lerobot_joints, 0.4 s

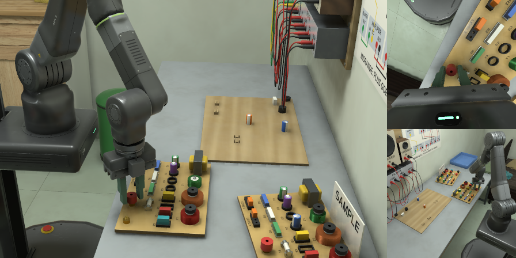R joints 40 43 98 0 39 -165, 358 -334 38, -1 1 -100, 82 58 0, 31. Torso joints 405. Base. Camera 565 -1333 735, -6 89 -46, 100 7 1
{"j1.pos": 39.9, "j2.pos": 42.9, "j3.pos": 98.3, "j4.pos": 0.0, "j5.pos": 39.2, "j6.pos": -165.3, "grip.pos": 28, "t1.pos": 404.9, "forward.pos": 0.0, "left.pos": 0.0, "turn_left.pos": 0.0}

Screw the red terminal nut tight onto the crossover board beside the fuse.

{"j1.pos": 39.8, "j2.pos": 42.9, "j3.pos": 98.6, "j4.pos": -0.4, "j5.pos": 38.6, "j6.pos": -161.2, "grip.pos": 19, "t1.pos": 404.9, "forward.pos": -0.1, "left.pos": 0.0, "turn_left.pos": 0.0}
